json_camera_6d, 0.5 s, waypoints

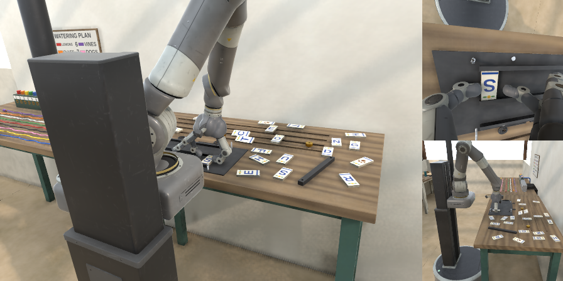R -16 63 1169, -12 88 47, -87 -32 37, 40, tips 0 -33 158, 30 118 163, 0 30 160, -30 118 163. Base. Camera 1382, -6 -92 -38
{"arm": {"position": [-0.016, 0.063, 1.169], "rotation": [-0.469, 0.365, -0.804, -0.875, -0.316, 0.367], "gripper": 0.040, "thumb": [0.000, -0.033, 0.158], "index": [0.030, 0.118, 0.163], "middle": [0.000, 0.030, 0.160], "ring": [-0.030, 0.118, 0.163]}, "base": [0.000, 0.000, 0.000]}

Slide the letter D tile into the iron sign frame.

{"arm": {"position": [0.055, 0.026, 1.157], "rotation": [-0.470, 0.365, -0.804, -0.874, -0.317, 0.367], "gripper": 0.041, "thumb": [0.000, -0.034, 0.158], "index": [0.030, 0.125, 0.157], "middle": [0.000, 0.031, 0.160], "ring": [-0.030, 0.125, 0.157]}, "base": [0.000, 0.000, 0.000]}
